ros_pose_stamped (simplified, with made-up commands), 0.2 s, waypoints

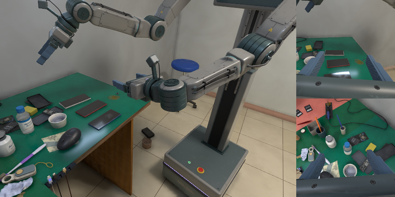R 841 -398 310, 65 -26 -72, -37 -93 0, 86. L 668 -137 263, -10 -98 -17, -99 10 0, 86. Camera 1037 292 533, -64 -57 -52, -69 72 5
right_pose: {position: {x: 0.8408, y: -0.3976, z: 0.3105}, orientation: {x: 0.910, y: -0.177, z: 0.368, w: 0.070}}
right_gripper: {position: 0.0860}
left_pose: {position: {x: 0.6684, y: -0.1375, z: 0.2626}, orientation: {x: 0.513, y: -0.568, z: 0.430, w: 0.478}}
left_gripper: {position: 0.0860}

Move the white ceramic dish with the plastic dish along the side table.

right_pose: {position: {x: 0.8419, y: -0.3987, z: 0.2598}, orientation: {x: 0.910, y: -0.185, z: 0.366, w: 0.068}}
left_pose: {position: {x: 0.6689, y: -0.1378, z: 0.2119}, orientation: {x: 0.514, y: -0.568, z: 0.430, w: 0.478}}
